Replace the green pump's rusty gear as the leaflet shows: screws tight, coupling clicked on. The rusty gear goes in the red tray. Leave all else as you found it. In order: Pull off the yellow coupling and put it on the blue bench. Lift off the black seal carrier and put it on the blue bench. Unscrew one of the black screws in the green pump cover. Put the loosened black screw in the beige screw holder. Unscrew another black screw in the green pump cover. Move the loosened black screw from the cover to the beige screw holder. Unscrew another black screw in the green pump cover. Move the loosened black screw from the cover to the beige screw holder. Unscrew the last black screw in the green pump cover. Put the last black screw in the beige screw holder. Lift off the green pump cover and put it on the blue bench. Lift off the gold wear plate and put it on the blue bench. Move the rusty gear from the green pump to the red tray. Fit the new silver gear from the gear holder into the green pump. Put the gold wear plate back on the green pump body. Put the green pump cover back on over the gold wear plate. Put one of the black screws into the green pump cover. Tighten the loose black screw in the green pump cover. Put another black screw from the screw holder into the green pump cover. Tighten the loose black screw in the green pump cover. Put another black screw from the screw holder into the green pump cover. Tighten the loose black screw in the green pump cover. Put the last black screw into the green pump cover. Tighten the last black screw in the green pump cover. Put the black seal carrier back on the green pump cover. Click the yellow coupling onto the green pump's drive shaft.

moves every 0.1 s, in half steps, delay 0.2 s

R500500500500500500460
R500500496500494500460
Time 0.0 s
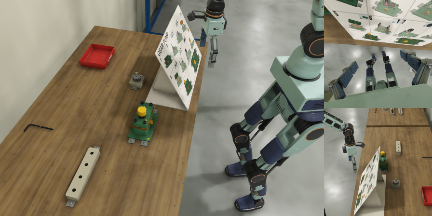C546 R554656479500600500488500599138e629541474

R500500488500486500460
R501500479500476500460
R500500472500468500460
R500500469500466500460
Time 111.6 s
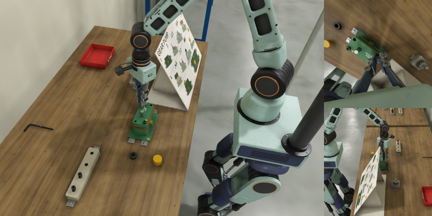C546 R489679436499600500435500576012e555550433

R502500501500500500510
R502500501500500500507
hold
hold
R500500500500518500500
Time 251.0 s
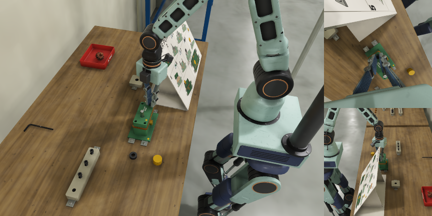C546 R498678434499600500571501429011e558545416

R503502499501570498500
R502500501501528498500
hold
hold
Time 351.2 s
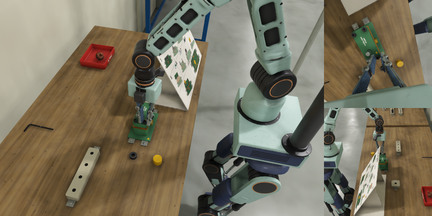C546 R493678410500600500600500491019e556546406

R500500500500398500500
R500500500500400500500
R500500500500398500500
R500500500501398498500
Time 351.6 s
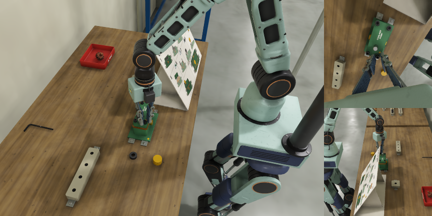C546 R493678410500600500583500555019e556546410

R500500500501400498500
R500500500500398500500
R500500500500398500500
R500500500500398500500
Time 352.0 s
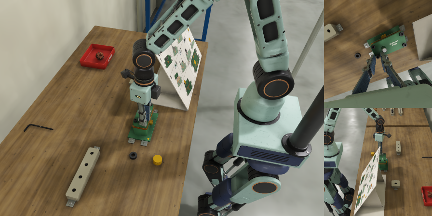C546 R493678410500600500510500599019e556546414

R498500499500398500500
R500500500500400500500
R500500500502400501500
R500500500500398500500
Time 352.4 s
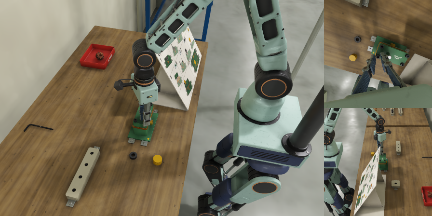C546 R493678410500600500445500584019e555547419

R500500500500398500500
R500500500500400500500
R500500500500398500500
R500500500500400500500
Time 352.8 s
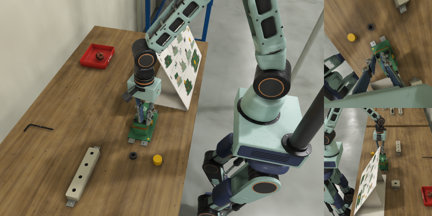C546 R493678410500600500402500521019e555547423

R500500500500400500500
R500500500500398500500
R500500500502398501500
R500500500501398503500
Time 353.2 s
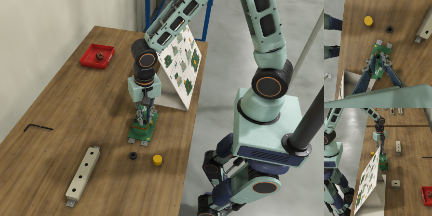C546 R493678410500600500416500446019e555548429

R501500498500416500500
R500500500500456500500
R498500499500486500500
hold
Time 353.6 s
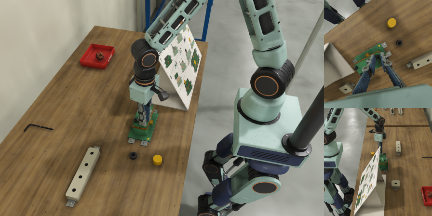C546 R493678410500600500459500409019e555550433

hold
R500502500500502500481
hold
hold
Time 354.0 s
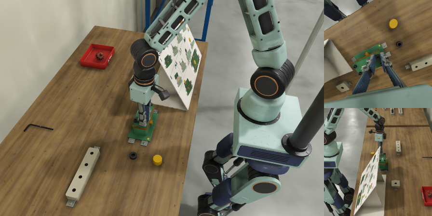C546 R493678410500600500460500408017e555550433

R500500500
hold
hold
R500500500500516500500
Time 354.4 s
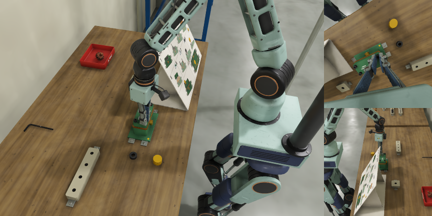C546 R493678411500600500460500409011e555550433

R500500500498558499500
R500500500498592499500
R500500500500602500500
R500500500500602500500
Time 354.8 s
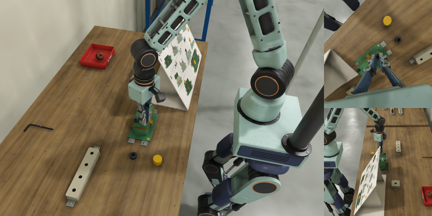C546 R493678410500600500421500439011e555549430

R500500500500606500500
R502500501500606500500
R502500501500604500500
R502500501498604499500
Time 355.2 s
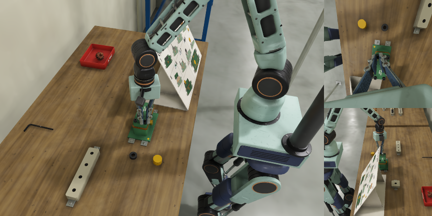C546 R493678410500600500401500514011e555547424

R502500501498604499500
R502500501500604500500
R502500501500606500500
R502500501498604499500
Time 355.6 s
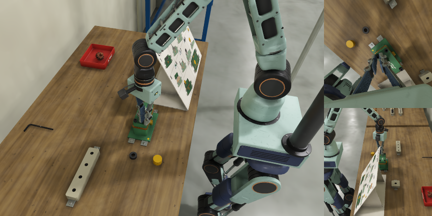C546 R493678410499600500434500575011e556546419

R502500501498604499500
R502500501498604499500
R502500501500604500500
R502500501500604500500
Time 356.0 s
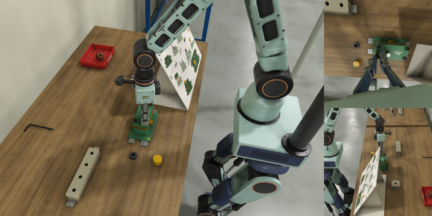C546 R493678410500600500517500598011e556546414

R502500501498606499500
R502500501498604499500
R502502501498606499500
R503502499500604500500
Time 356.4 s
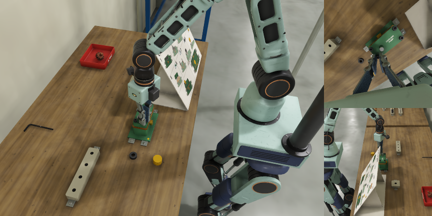C546 R493678410500600500583500555011e556546410

R503502499500602500500
R502502501498606499500
R502502501498604499500e498502487
R502502501500606500500
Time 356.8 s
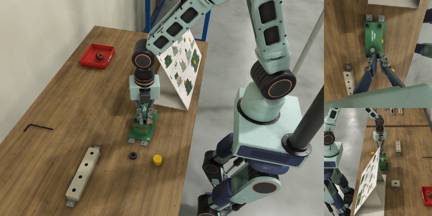C546 R493678410500600500598500479011e556546406

R502502501500606500500
R502502501500588500500
R502502501500546500500
hold
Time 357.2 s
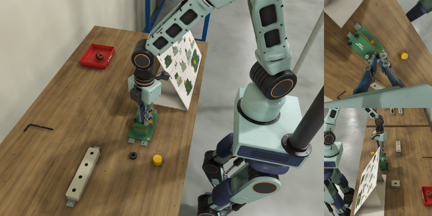C546 R493678410500600500562500422011e556547402

hold
R502500501500500500510
R502500501500500500508
hold
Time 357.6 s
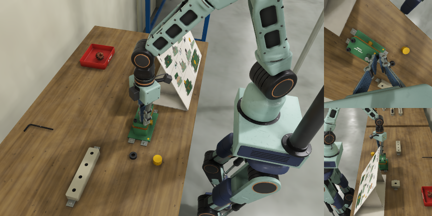C546 R493678410500600500560500420017e556547402

hold
R498500499500496500500
R498500499500462500500
R500500500500420500500
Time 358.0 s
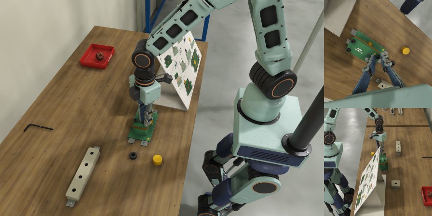C546 R493678410500600500564500423019e556547402

R500500500500400500500
R500500500500396500500
R498500499500394500500
R500500500500394500500
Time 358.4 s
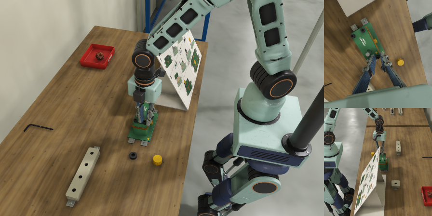C546 R493678410500600500599500487019e556546406

R500500500500396500500
R500500500502394501500
R500500500502392501500
R500500500500394500500
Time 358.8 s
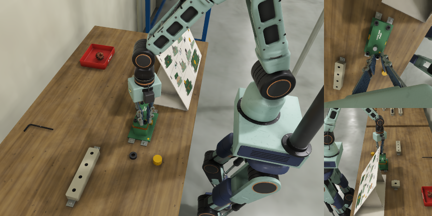C546 R493678410500600500578500563019e556546410

R500500500500396500500
R500500500500394500500
R500500500500394500500
R498500499500396500500
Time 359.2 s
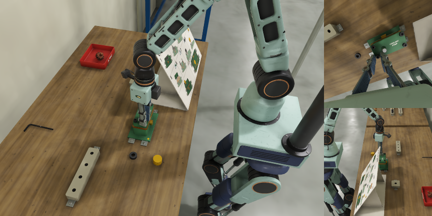C546 R493678410500600500518500598019e556546414

R498500499502394501500
R500500500502392501500
R502500501501394498500
R500500500501396498500
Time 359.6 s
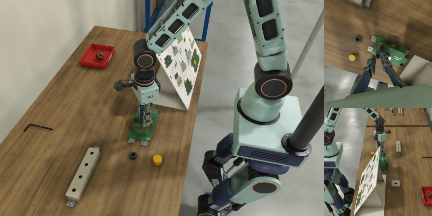C546 R493678410500600500433500574019e556547418

R500500500500396500500
R500500500500396500500
R500500500500394500500
R498500499499396502500e499506532
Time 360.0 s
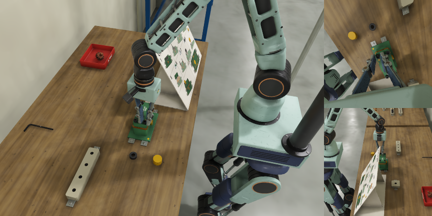C546 R493678410500600500401500514019e555547423

R500500500499396502500
R502500501502394501500
R500500500502394501500
R499500497500398500500
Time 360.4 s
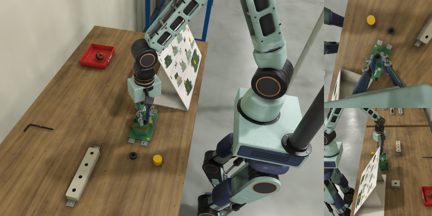C546 R493678411500600500422500438019e555549430

R500500500500430500500
hold
R501502498500496500500
hold
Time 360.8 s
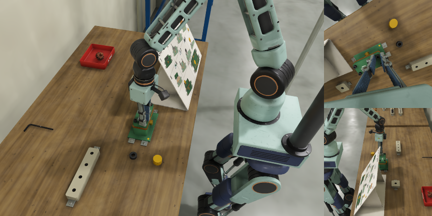C546 R493678410500600500462500408019e555550434

R499500502500500500481
hold
hold
hold
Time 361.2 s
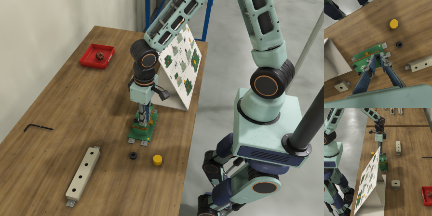C546 R493678411500600500462500407011e555550434

hold
hold
R501500498500504500500
R501500498500536500500
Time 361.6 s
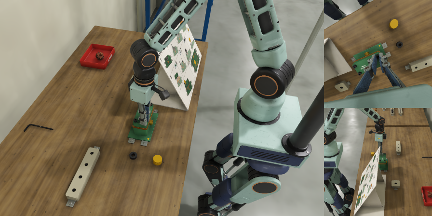C546 R493678411500600500462500408011e554550434

R501500498500578500500
R501500498498600499500
R500500500498606499500
R500500500498606499500
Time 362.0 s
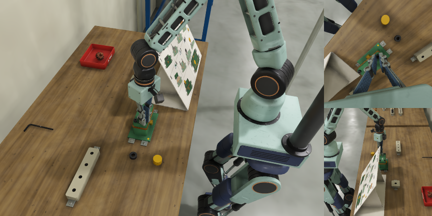C546 R493678411500600500423500437011e555549430

R500500500500604500500
R500500500500606500500
R500500500500606500500
R500500500498604499500
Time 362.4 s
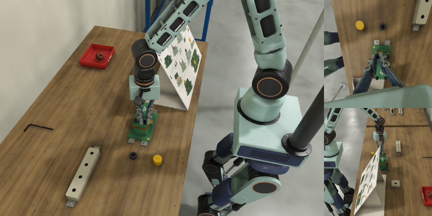C546 R493678410500600500401500513011e555547424

R500500500498604499500
R500500500500604500500
R500500500500604500500
R502500501498604499500
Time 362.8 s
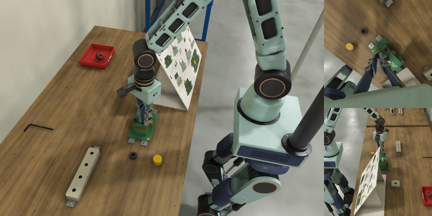C546 R493678410500600500448500585011e555547419

R502502501498604499500
R502502501500606500500
R502502501500606500500
R502502501498604499500
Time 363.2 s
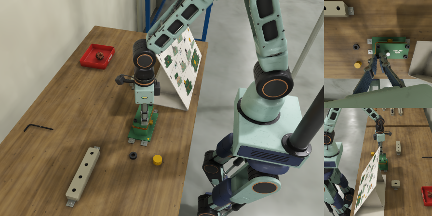C546 R493678410500600500525500597011e555546414

R502502501498606499500
R502502501500604500500
R502502501500604500500
R502502501500604500500
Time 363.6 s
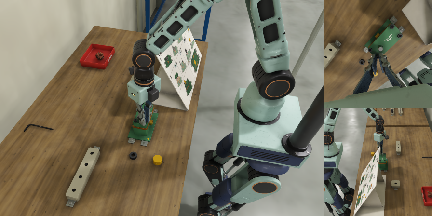C546 R493678410500600500582500557011e556546410

R502502501498604499500
R502502501498604499500
R502502501500606500500
R502502501500606500500
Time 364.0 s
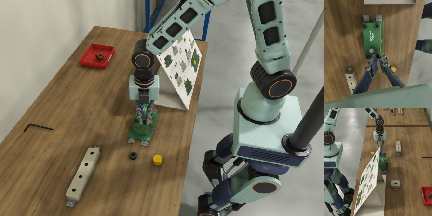C546 R493678410500600499596500471011e555546405

R502502501500600500500
R502502501500568500500
R502502501501528498500
hold
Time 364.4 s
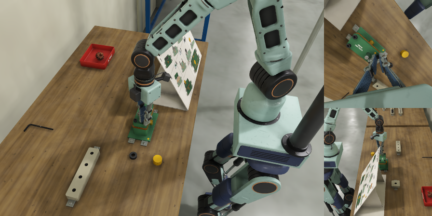C546 R493678410499600500563500423011e556547401

hold
R502502501500498500510
R502502501500498500508
hold
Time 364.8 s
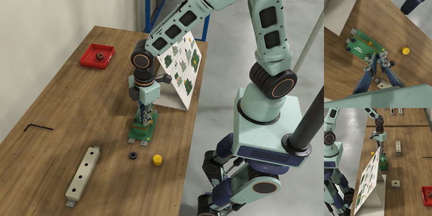C546 R493678410500600500561500421019e556547401

hold
R498498499500496500500
R500498500500464500500
R500500500500422500500
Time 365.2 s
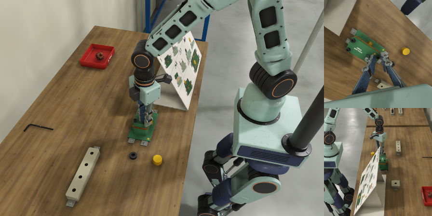C546 R493678410500600500565500424019e555547401

R500500500500400500500
R498500499500394500500
R498500499500394500500
R500500500500394500500
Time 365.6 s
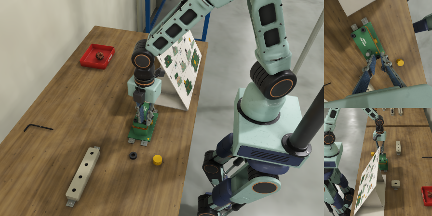C546 R493678410500600500599500489019e555547405

R500500500500396500500
R500500500502394501500
R500500500502396501500
R500500500500396500500
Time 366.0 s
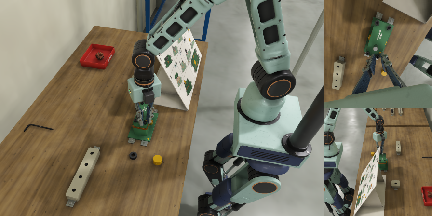C546 R493679410500600500577500564019e555546409

R500500500500396500500
R500500500500396500500
R500500500500396500500e498502527
R498500499500394500500
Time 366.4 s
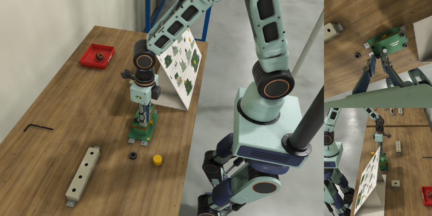C546 R493679410500600500508500600019e555546414

R500500500500396500500
R500500500500396500500
R500500500502396501500
R500500500502394501500
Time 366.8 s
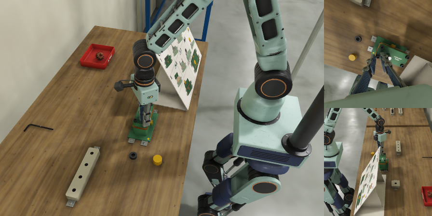C546 R493678410500600500442500581019e555547419

R501500498501394498500
R500500500501396498500
R500500500500394500500
R500500500499394502500
